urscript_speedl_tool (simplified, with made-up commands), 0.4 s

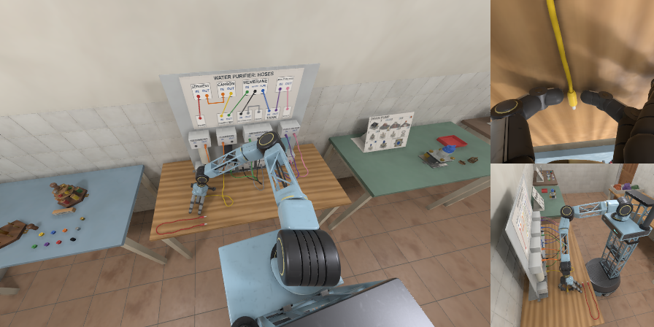R -342 1083 583, -29 96 -5, -3 -6 -100, 26, tips 0 -26 158, 30 125 157, 0 23 160, -30 124 157. Base. Head -16 50. Camera 1890, 0 77 64, 100 0 0

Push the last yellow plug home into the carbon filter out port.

speedl(in_tool([0.000, 0.000, 0.001, 0.00, 0.00, 0.00]), a=5)
rq_move(212)
set_thumb([0.000, 0.005, -0.005])
set_index([0.000, 0.000, 0.000])
set_middle([0.000, -0.005, 0.001])
set_ring([0.000, 0.000, 0.000])
set_base([0.000, 0.000, 0.000])
set_head([0.00, 0.00])
